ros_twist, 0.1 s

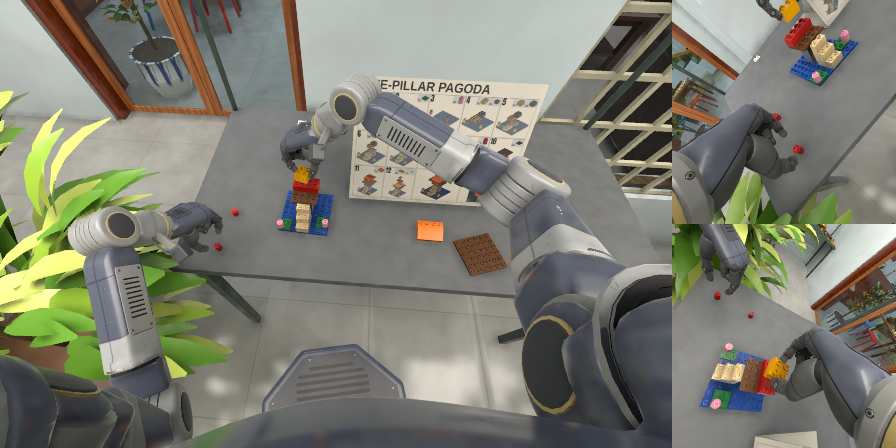R 548 17 143, 1 -1 -100, 48 88 0, 15, tips 16 25 124, 16 66 125, 7 45 63, -10 43 56, -22 42 50. L 441 246 56, 0 0 -100, -85 52 0, 20, tips 15 -22 124, 15 -72 125, 6 -43 74, -10 -40 66, -21 -39 60. Base. Camera 100 -8 643, 51 -6 -86, -12 -99 0

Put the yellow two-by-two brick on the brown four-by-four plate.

right_twist: {linear: {x: -0.075, y: 0.006, z: -0.101}, angular: {x: 0.01, y: 0.00, z: 0.59}}
right_gripper: {position: 0.001}
right_thumb: {thumb_x: 0.000, thumb_y: 0.000, thumb_z: 0.000}
right_index: {index_x: 0.000, index_y: 0.000, index_z: 0.000}
right_middle: {middle_x: 0.000, middle_y: 0.000, middle_z: 0.000}
right_ring: {ring_x: 0.000, ring_y: 0.000, ring_z: 0.000}
right_little: {little_x: 0.000, little_y: 0.000, little_z: 0.000}
left_twist: {linear: {x: 0.000, y: 0.000, z: 0.000}, angular: {x: 0.00, y: 0.00, z: 0.00}}
left_gripper: {position: 0.020}
left_thumb: {thumb_x: 0.000, thumb_y: 0.000, thumb_z: 0.000}
left_index: {index_x: 0.000, index_y: 0.000, index_z: 0.000}
left_middle: {middle_x: 0.000, middle_y: 0.000, middle_z: 0.000}
left_ring: {ring_x: 0.000, ring_y: 0.000, ring_z: 0.000}
left_little: {little_x: 0.000, little_y: 0.000, little_z: 0.000}
cmd_vel: {linear: {x: 0.000, y: 0.000}, angular: {z: 0.00}}
